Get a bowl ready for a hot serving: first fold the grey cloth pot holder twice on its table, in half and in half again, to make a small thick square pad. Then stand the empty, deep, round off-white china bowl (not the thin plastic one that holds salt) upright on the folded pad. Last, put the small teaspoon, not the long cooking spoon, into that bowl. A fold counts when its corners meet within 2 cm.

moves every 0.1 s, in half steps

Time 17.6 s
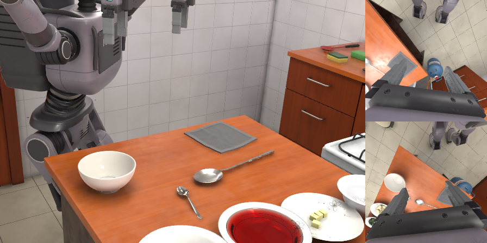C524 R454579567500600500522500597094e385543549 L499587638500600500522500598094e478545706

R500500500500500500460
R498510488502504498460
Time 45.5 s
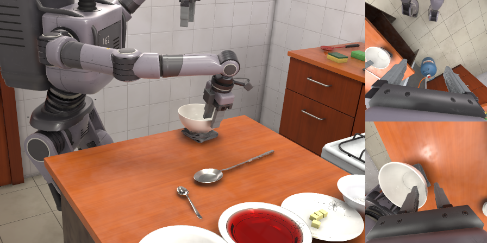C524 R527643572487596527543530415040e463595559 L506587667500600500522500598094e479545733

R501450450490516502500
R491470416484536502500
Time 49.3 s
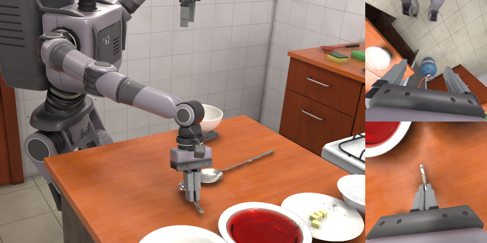C524 R510659485510596475407500463006e445600539 L506587667500600500522500598094e479545733

R507416552490500496500e452448465
R511410572488500494500e458446475
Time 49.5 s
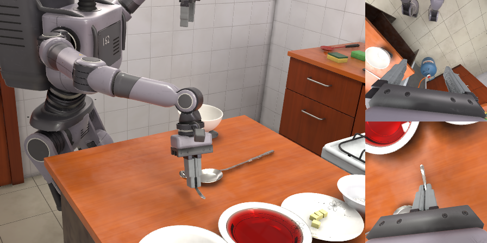C524 R511650490511595471407500463006e439595535 L506587667500600500522500598094e479545733

R517422592486498492500
R519444606482498492500
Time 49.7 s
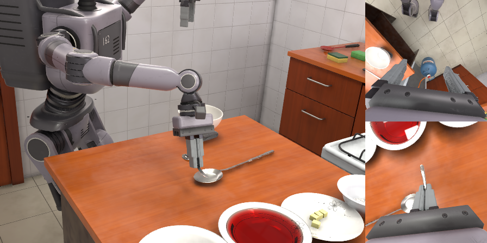C524 R512642500514593466407500462006e435590533 L506587667500600500522500598094e479545733

R522458616480498490500
R522466620480498490500
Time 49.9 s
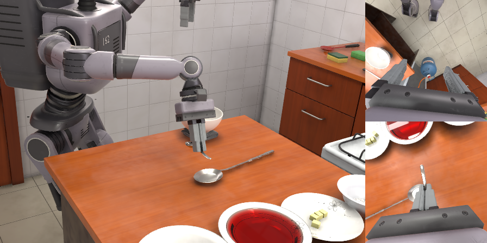C524 R515637511517590459408500462006e434588533 L506587667500600500522500598094e479545733

R520468620480498490500
R522468620480498490500
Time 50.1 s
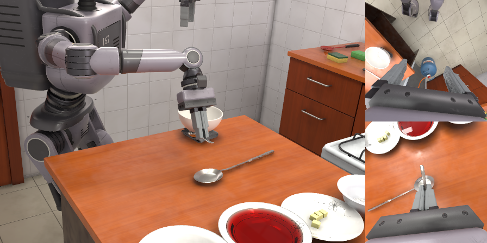C524 R517634524520586453408500461006e437586534 L506587667500600500522500598094e479545733

R522470622480500490500e549472539
R522476622480500490500
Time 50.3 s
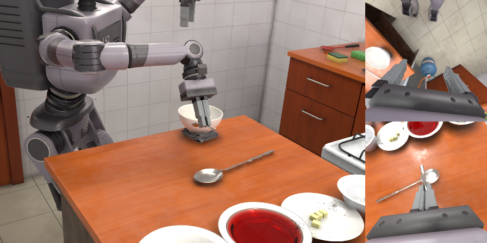C524 R519630536523581447408500461006e442583538 L506587667500600500522500598094e479545733

R522484622480498490500
R522494622482498490500
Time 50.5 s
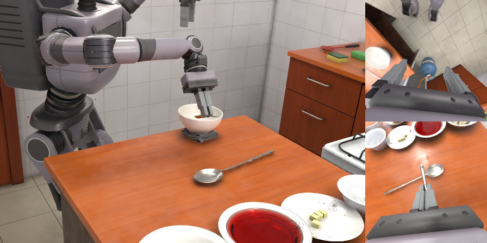C524 R522628549526576441408500460006e448581544 L506587667500600500522500598094e479545733

R520502618482498492500
R517504602484500494500
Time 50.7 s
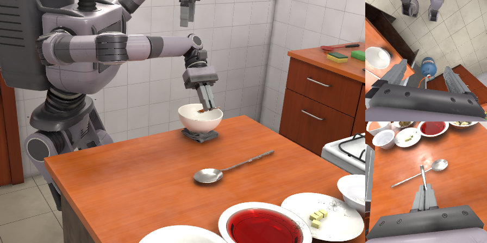C524 R524629562528571436408500460006e455581551 L506587667500600500522500598094e479545733

R513504574490500494500
R507504542496500496500
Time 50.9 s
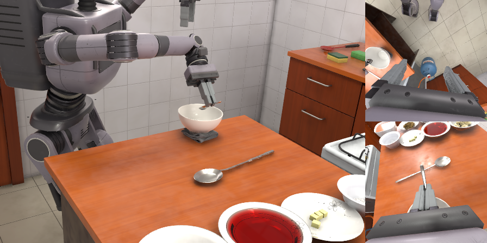C524 R526629570529568432408500460006e460582558 L506587667500600500522500598094e479545733

hold
hold
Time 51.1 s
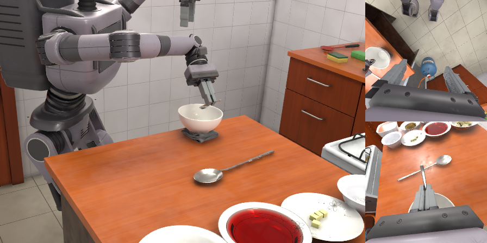C524 R526629572530567432408500460006e461582559 L506587667500600500522500598094e479545733

R500500500
hold
R500502502
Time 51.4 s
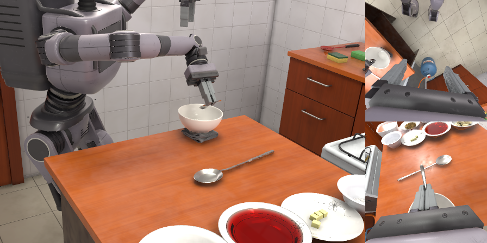C524 R526629572530567432408500460006e461582559 L506587667500600500522500598094e479545733

R498516506498498500500
R494530512
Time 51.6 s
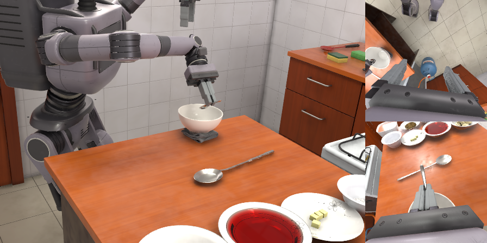C524 R526630573530567432408500460006e461582559 L506587667500600500522500598094e479545733

R492540518
R492542520
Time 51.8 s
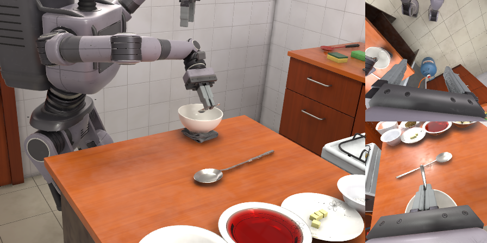C524 R525634574530566432409500460006e462584560 L506587667500600500522500598094e479545733

R492542520e508514510
R492540518
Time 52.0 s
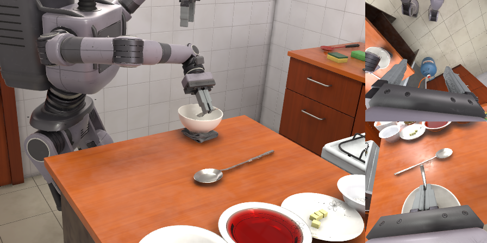C524 R524639576530566432409500460006e463586561 L506587667500600500522500598094e479545733

R492534516
R494526512500498500521
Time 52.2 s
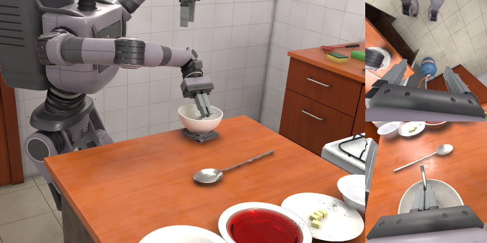C524 R524643578530566432409500460006e464588562 L506587667500600500522500598094e479545733

R496514506
R500502502
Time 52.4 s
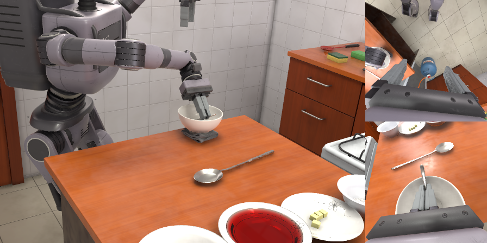C524 R523644579531566432409500459006e464589563 L506587667500600500522500598094e479545733

R500498500
hold
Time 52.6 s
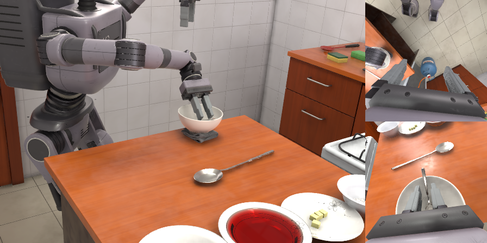C524 R523644579531566432409500459027e464589563 L506587667500600500522500598094e479545733

hold
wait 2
R492482518502502500500e502482510
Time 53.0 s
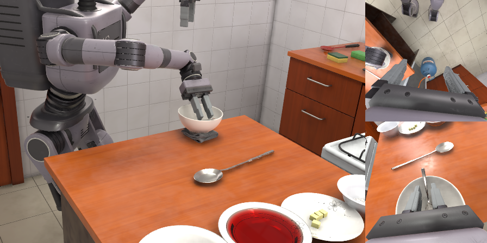C524 R523644579531566432409500459027e464589563 L506587667500600500522500598094e479545733

R483464536e504456524
R479444546508502504500e498436524
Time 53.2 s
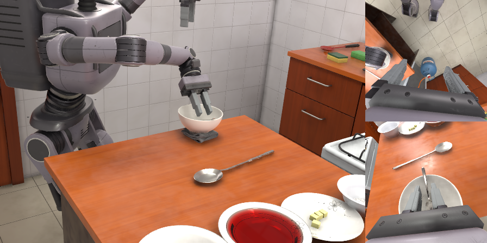C524 R522641583530567432409500459027e465585565 L506587667500600500522500598094e479545733

R479434542516502510540e488428516
R482416532534502518540e476436492
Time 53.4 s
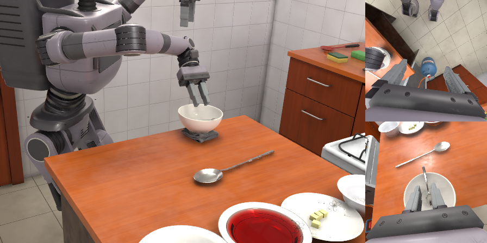C524 R519634588528571436408500460027e464577567 L506587667500600500522500598094e479545733

R486406522546502523540
R492416512544500521540
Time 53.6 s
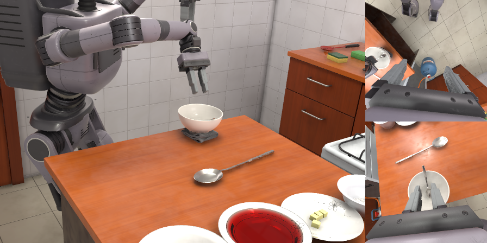C524 R518624590522583449408500460027e460572564 L506587667500600500522500598094e479545733

R496442508534500516540
R498470504518500508539
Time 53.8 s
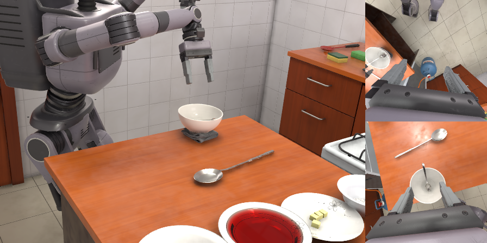C524 R518617591517590461408500460067e459570562 L506587667500600500522500598094e479545733

hold
R500498500
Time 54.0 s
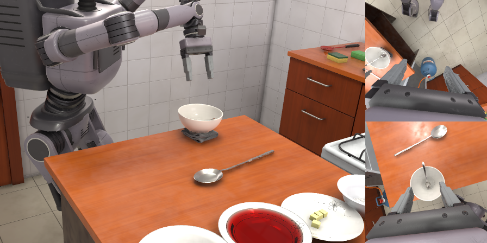C524 R517615592516592463409500460067e458570562 L506587667500600500522500598094e479545733

hold
R500500500500500500500
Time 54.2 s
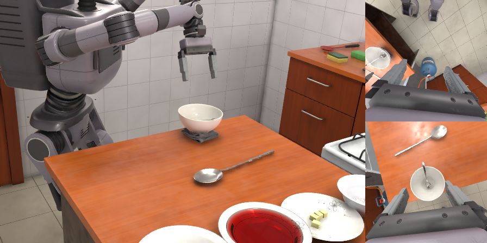C524 R517615592516591463408500460094e458570562 L506587667500600500522500598094e479545733

hold
hold
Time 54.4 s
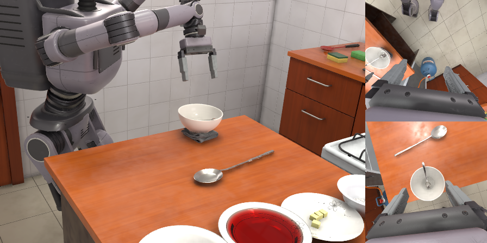C524 R517615592516592463408500460094e458570562 L506587667500600500522500598094e479545733

hold
hold
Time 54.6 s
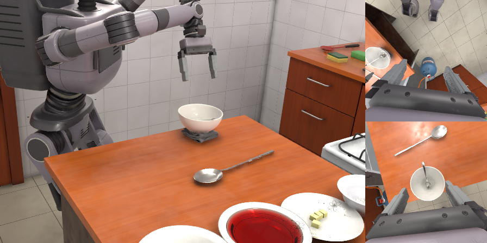C524 R517615592516592463409500460094e458570562 L506587667500600500522500598094e479545733

hold
hold
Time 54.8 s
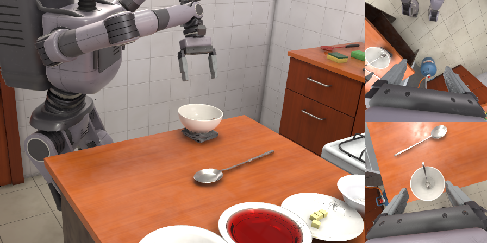C524 R517615592516592463408500460094e458570562 L506587667500600500522500598094e479545733

hold
hold
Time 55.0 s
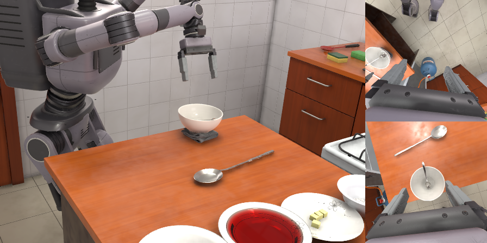C524 R517615592516592463408500460094e458570562 L506587667500600500522500598094e479545733

done
